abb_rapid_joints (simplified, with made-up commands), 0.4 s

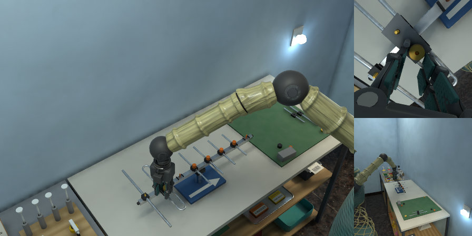R joints 126 -15 38 73 -26 -58 122, 771 249 950, -1 0 -100, -96 -30 1, 30. Torso joints 597. Base. Camera 51 966 2231, 50 -55 -67, -74 -67 0
MoveAbsJ [126.0,-15.2,38.0,73.4,-26.2,-57.6,122.5], v10, fine, tool0;
g_MoveTo 29.8;
Set_torso [596.5];
Set_base [0.0,0.0,0.0];

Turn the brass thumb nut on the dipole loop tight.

MoveAbsJ [124.4,-11.5,43.2,75.9,-34.8,-58.6,99.5], v60, fine, tool0;
g_MoveTo 37.1;
Set_base [-0.1,0.0,0.0];
